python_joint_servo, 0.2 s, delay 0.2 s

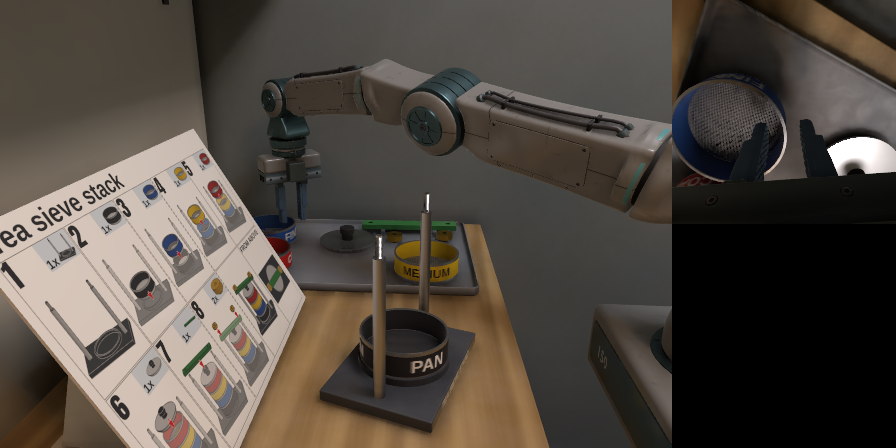R joints 33 73 -17 25 16 83 17, 640 -437 52, 0 0 -100, -84 -54 0, 28. Torso joints 477. Base. Camera 407 553 397, 14 -93 -34, -99 -14 -3
arm.servo_j([0.585, 1.279, -0.300, 0.431, 0.287, 1.450, 0.297])
arm.gripper.move(0.028)
torso.move(0.477)
base.move(0.000, 0.000, 0.000)

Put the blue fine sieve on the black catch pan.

arm.servo_j([0.581, 1.287, -0.296, 0.475, 0.287, 1.398, 0.289])
